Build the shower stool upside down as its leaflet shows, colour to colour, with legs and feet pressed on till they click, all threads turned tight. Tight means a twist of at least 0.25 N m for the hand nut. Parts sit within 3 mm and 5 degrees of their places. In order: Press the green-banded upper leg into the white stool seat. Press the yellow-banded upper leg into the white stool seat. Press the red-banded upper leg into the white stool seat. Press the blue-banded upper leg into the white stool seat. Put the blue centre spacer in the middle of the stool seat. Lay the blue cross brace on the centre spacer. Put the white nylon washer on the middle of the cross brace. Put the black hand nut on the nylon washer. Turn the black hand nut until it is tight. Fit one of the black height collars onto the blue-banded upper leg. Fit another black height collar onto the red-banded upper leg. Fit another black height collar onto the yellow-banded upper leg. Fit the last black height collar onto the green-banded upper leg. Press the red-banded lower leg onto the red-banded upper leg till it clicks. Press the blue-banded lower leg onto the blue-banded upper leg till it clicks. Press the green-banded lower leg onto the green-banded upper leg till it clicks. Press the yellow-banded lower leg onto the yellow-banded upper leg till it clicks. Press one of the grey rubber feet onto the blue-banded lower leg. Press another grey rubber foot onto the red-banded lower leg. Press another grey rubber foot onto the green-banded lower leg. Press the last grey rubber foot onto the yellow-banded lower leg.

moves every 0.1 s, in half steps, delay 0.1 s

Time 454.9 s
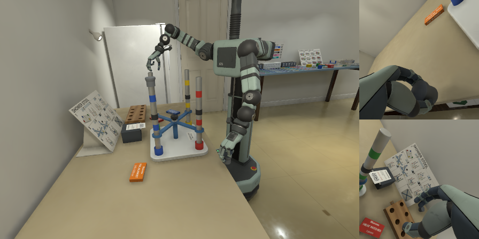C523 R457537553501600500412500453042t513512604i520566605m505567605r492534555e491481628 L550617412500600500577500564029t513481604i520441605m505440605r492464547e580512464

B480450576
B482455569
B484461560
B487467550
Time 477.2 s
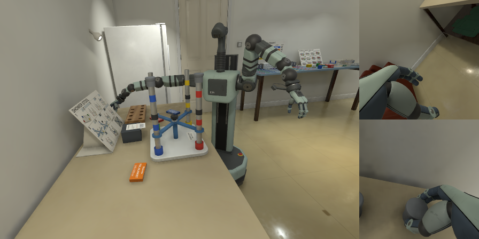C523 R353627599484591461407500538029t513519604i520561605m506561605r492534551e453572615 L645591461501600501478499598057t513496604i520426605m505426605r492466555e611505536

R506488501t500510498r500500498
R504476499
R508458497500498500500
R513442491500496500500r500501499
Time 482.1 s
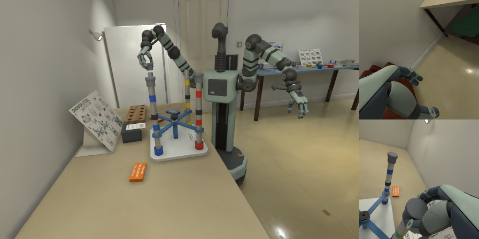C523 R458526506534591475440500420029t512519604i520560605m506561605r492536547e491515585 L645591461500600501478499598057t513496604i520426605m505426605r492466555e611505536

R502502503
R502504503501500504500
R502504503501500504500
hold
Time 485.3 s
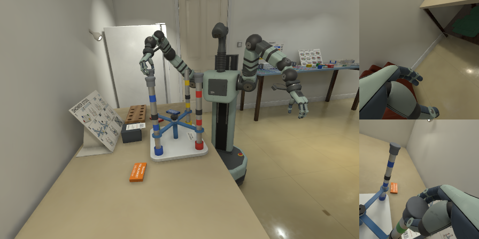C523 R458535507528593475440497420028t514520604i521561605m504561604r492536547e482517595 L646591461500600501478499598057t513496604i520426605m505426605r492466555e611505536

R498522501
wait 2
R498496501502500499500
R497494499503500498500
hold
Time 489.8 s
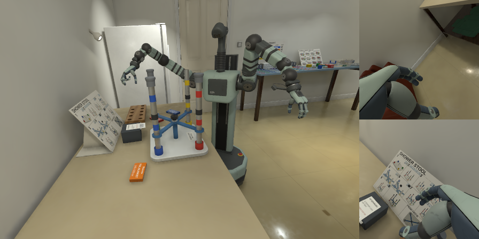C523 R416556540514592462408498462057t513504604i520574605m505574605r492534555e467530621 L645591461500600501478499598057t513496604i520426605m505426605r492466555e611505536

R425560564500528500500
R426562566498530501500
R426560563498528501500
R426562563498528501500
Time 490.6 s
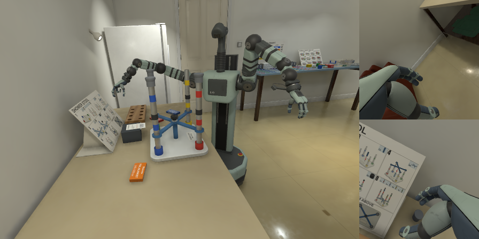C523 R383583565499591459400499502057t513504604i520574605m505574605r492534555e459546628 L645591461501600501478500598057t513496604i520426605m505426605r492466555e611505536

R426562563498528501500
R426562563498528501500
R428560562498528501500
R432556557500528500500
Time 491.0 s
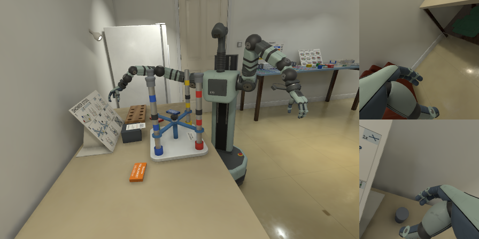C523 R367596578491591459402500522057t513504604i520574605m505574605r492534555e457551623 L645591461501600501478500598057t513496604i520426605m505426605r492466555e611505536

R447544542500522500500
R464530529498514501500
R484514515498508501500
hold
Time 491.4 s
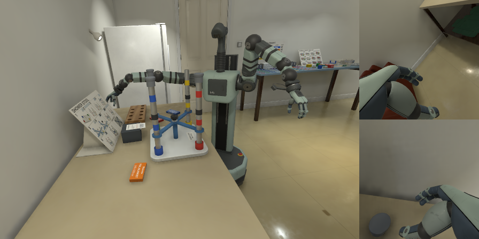C523 R355606587485591460407501537057t513504604i520574605m505574605r492534555e455560609 L645591461501600501478499598057t513496604i520426605m505426605r492466555e611505536

R504496502
hold
hold
hold
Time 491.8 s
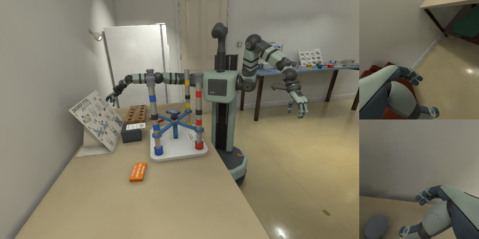C523 R354607588484590460408501538057t513504604i520574605m505574605r492534555e455561607 L645591461501600501478499598057t513496604i520426605m505426605r492466555e611505536

R504498499
R507498500
R507496500
hold
hold
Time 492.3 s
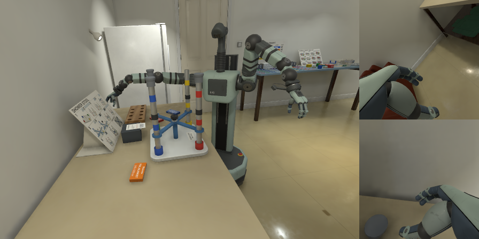C523 R355607588484590461408501538057t513504604i520574605m505574605r492534555e455561609 L645591461501600501478500598057t513496604i520426605m505426605r492466555e611505536

hold
B504502500
B514509500
R503498498 B527517499
B534522499
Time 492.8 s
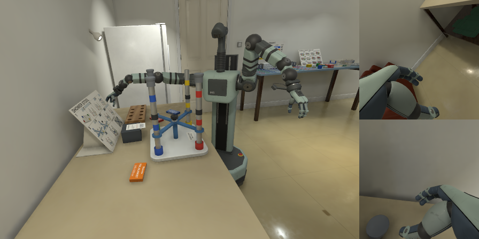C523 R355607587484590460408501538057t513504604i520574605m505574605r492534555e455561606 L645590460501600500478500598057t513496604i520426605m505426605r492466555e611505533

B533521499
B523514500
hold
R501498516498500501500 L501488516497500499500
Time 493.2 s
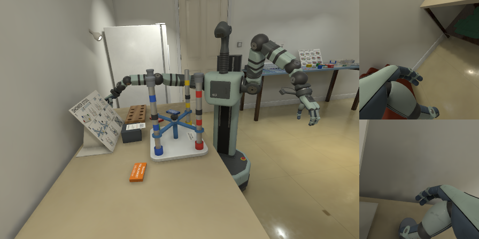C523 R356607569484591461408500538057t513504604i520574605m505574605r492534555e456561591 L647592442500600502479499598057t513496604i520426605m505426605r492466555e612505518

hold
hold
R506500491
hold
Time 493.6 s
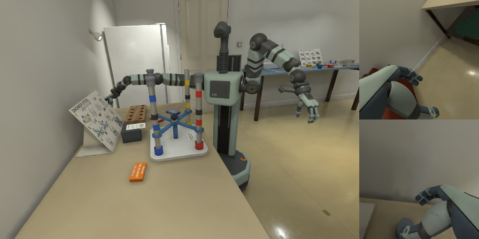C523 R356607572484590460408500538057t513504604i520574605m505574605r492534555e456561592 L646590444501600500479500598057t513496604i520426605m505426605r492466555e612505519

hold
hold
hold
hold
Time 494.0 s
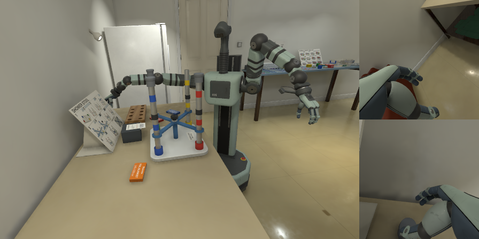C523 R356607571484591461408500538057t513504604i520574605m505574605r492534555e456560592 L646591444501600500478500598057t513496604i520426605m505426605r492466555e612505518

R505516504
R506534508
R504540514
R505534511500498500500
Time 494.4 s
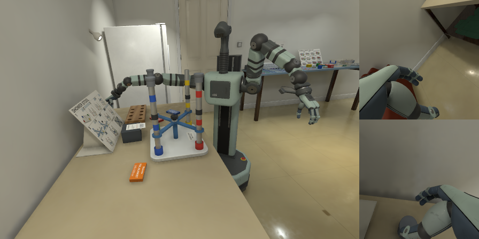C523 R356610572484591461408500538057t513504604i520574605m505574605r492534555e456561594 L646591443501600501479500598057t513496604i520426605m505426605r492466555e612505518

R505518504
hold
hold
R504498502
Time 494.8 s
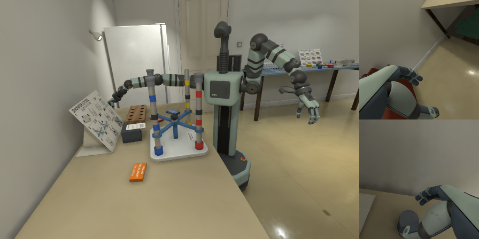C523 R356615573484591461407500537057t513504604i520574605m505574605r492534555e455563597 L646591444501600500479500598057t513496604i520426605m505426605r492466555e612505518

hold
R504500502
R504520502
R505542504
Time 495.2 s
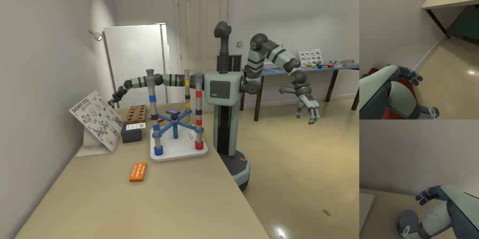C523 R356616573484591461407500537057t513504604i520574605m505574605r492534555e455563597 L646591444501600500479500598057t513496604i520426605m505426605r492466555e612505518

R505552504
R504544502
R503526501
hold
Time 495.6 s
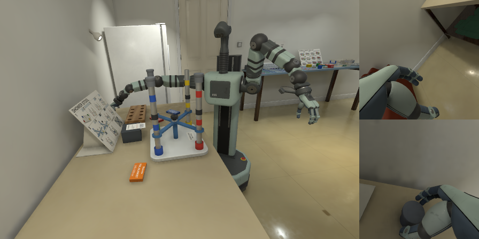C523 R357625573484591461407500537057t513504604i520574605m505574605r492534555e455567598 L646591444501600500479500598057t513496604i520426605m505426605r492466555e612505518

hold
Rt500502500i500498500m500498500
Rt500506500i500495500m500495500
Rt500509500i500492500m500492500
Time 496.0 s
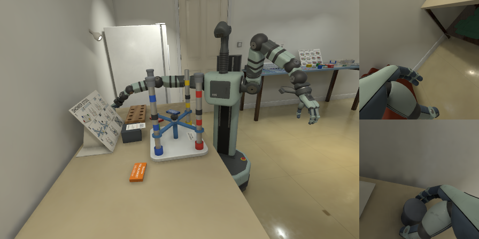C523 R356626573484591461407500537055t513505604i520573605m505573605r492534555e455568598 L646591444501600500479500598057t513496604i520426605m505426605r492466555e612505518

Rt500511500i500490500m500490500
Rt500512500i500489500m500489500
Rt500510500i500489500m500488500
Rt500508500i500495500m500495500
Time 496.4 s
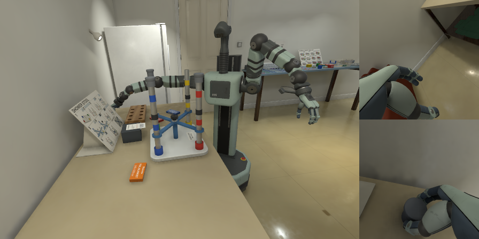C523 R356626573484591461407500537033t513516605i521562606m505561605r492534555e455568598 L646591444501600500479500598057t513496604i520426605m505426605r492466555e612505518

Rt500501499i499498499m500500499
Rt501506499i499497499m500499499r500500499
Rt501511497i499495498m500496498r500500497
Ri499495499
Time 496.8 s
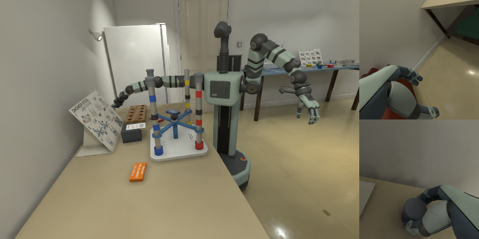C523 R356626573484591461407500537031t513517605i520561605m505560605r492534555e455568598 L646591444501600500479500598057t513496604i520426605m505426605r492466555e612505518

Rt501512498i499494499m500494499
Ri499493499r500500498
Rr500500498
Rm500495498r500500498
R503494501
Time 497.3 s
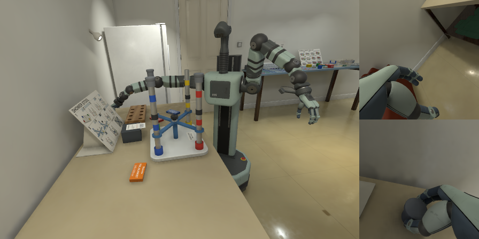C523 R356626573484591461407500537029t513518604i520560605m505559605r492534551e455568598 L646591444501600500479500598057t513496604i520426605m505426605r492466555e612505518

R503484501t500511498r500500498
R503474501
R503462501
R504458502i500495499r500501498
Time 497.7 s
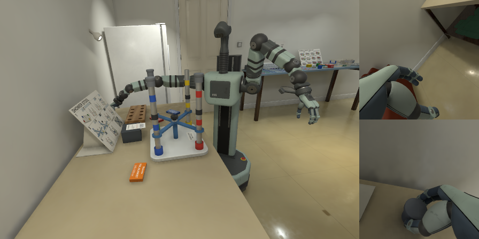C523 R356623573484591461407500537028t513518604i520559605m505559605r492534549e455567598 L646591444501600500479500598057t513496604i520426605m505426605r492466555e612505518

R504460499
R504466499
R503478501
Rr499501499
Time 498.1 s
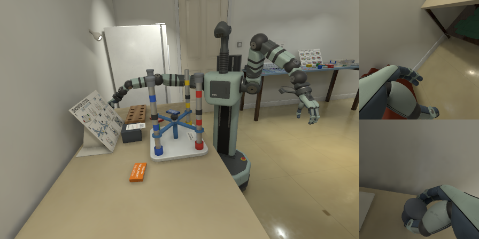C523 R356616573484591461407500537028t512518604i520559605m505559605r492535547e455563598 L646591444501600500479500598057t513496604i520426605m505426605r492466555e612505518

hold
hold
B497499500
B487495500
B473490500
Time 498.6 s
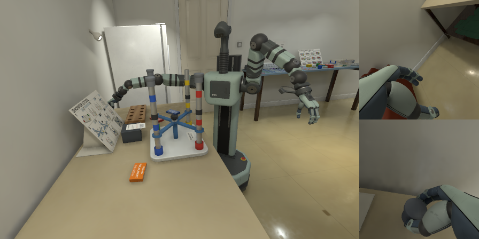C523 R356616574484591461407500537028t512518604i520559605m505559605r491536547e455563598 L646591444501600501479500598057t513496604i520426605m505426605r492466555e612505519

B459485501
B450482501
B444480501
B442479500
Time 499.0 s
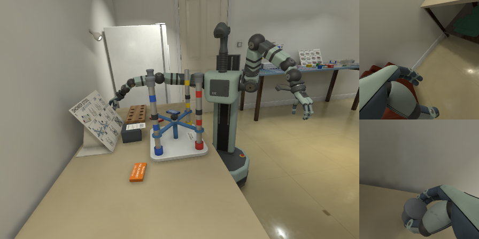C523 R358616589484591461407500537028t512518604i520559605m505559605r491536547e458563614 L649591460501600500478500598057t513496604i520426605m505426605r492466555e615505535

B446480500
B454483500
B464487501
B477492501
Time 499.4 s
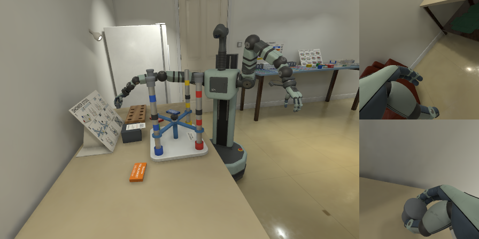C523 R362616613484590460407500537028t512518604i520559605m505559605r491536547e461563637 L652590484501600500478500598057t513496604i520426605m505426605r492466555e618505558

hold
hold
hold
hold
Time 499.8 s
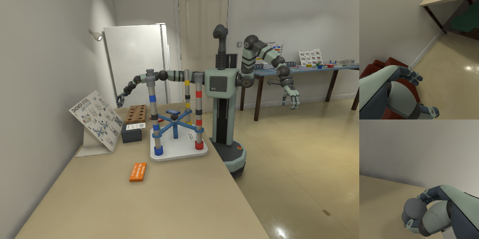C523 R363616618484591461407500537028t512518604i520559605m505559605r491536547e461563643 L653591490501600500478500598057t513496604i520426605m505426605r492466555e619505564

hold
hold
hold
hold
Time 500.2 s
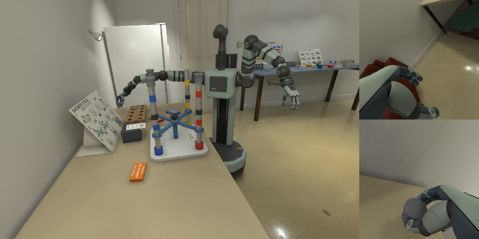C523 R362616618484591461407500537028t512518604i520559605m505559605r491536547e461563643 L653591490501600500478500598057t513496604i520426605m505426605r492466555e619505564

hold
hold
R524482489500494500500
R546468472500488500500
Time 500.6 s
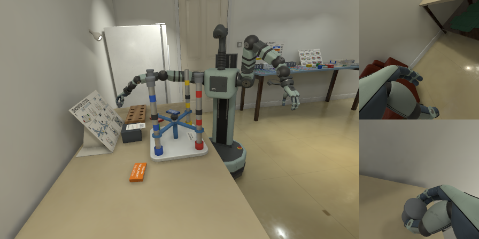C523 R362616618484591461407500537028t512518604i520559605m505559605r491536547e461563643 L653591489501600501478500598057t513496604i520426605m505426605r492466555e619505564

R568452458500480500500t502511498
R578444448500476500500
R584440442500474500500
R586442441500474500500
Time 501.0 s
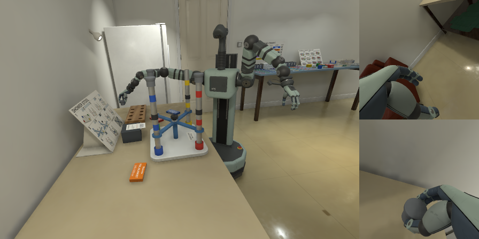C523 R374608610489591459403500525028t513518604i520559605m505559605r491536547e464557657 L653591490501600500478500598057t513496604i520426605m505426605r492466555e619505564

R587442440500474500500
R587442443499474498500e505496516
R586442441501474497500e502496503
R586442441501472497500e502486496
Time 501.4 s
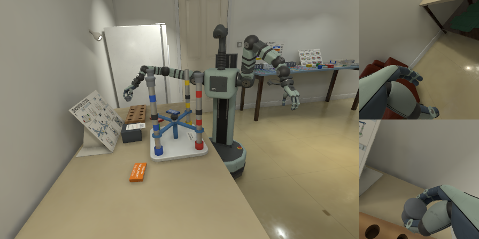C523 R392596597496590458400499507028t513518604i520559605m505559605r491536547e465556664 L653591490501600501478500598057t513496604i520426605m505426605r492466555e619505564

R584442442500474500500
R586442441499474498500
R586442441499474498500
R586442441500474500500
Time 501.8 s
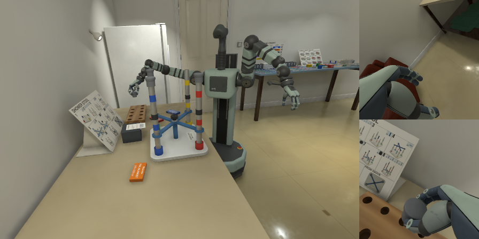C523 R410584585504591458401499488028t513518604i520559605m505559605r491536547e466552663 L653591489501600501478500598057t513496604i520426605m505426605r492466555e618505564

R586442441500474500500
R585442439499472498500
R585442439501474497500
R586442441502474499500
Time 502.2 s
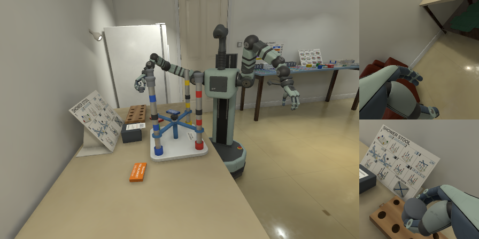C523 R427573573512591459405499470028t513518604i520559605m505559605r491536547e468544659 L653591489501600500478500598057t513496604i520426605m505426605r492466555e618505564

R587442440500474500500
R586444441499474498500
R583442440499474498500
R585442439500472500500
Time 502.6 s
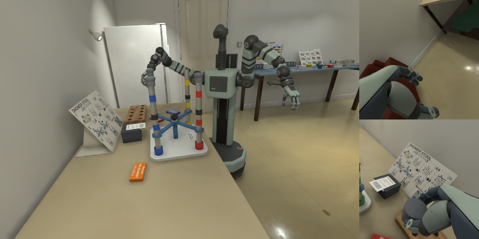C523 R445561560520591463412500453028t513518604i520559605m505559605r491536547e472533651 L653591489501600500478500598057t513496604i520426605m505426605r492466555e618505564

R586442441500472500500
R587442440499474498500
R586442441499474498500t500511497m500496499
R583444440500474500500
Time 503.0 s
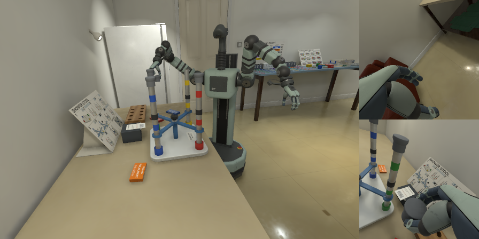C523 R463549548527591468423500437028t513518604i520559605m505559605r491536547e479524642 L653591489501600500478500598057t513496604i520426605m505426605r492466555e618505564

R583442440498474501500
R584444442498474501500
R584444442499474498500
R586444441499474498500
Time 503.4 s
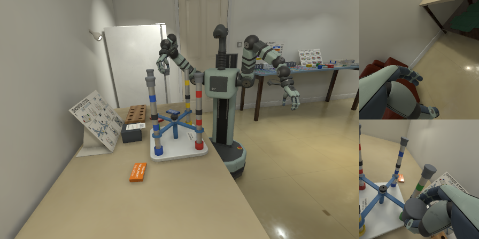C523 R480538536532591473436500423028t513519604i520560605m505559605r491536547e488516630 L653591489501600500478500598057t513496604i520426605m505426605r492466555e618505564

R583444440500476500500
R585444439500474500500
R583450440500474500500
R577464447499476498500
